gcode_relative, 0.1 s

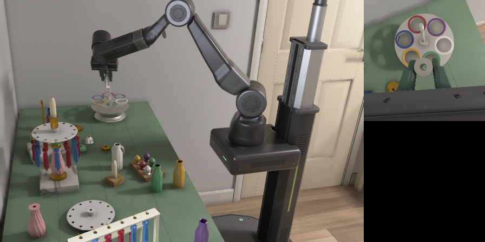R 569 -423 228, -14 -48 -87, -96 28 0, 26. Base. Camera 785 1353 867, -28 -86 -43, -96 29 6

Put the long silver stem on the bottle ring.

G91 G1 X-2.6 Y-9.1 Z13.4 A0.0 B0.0 C0.0 S0.0
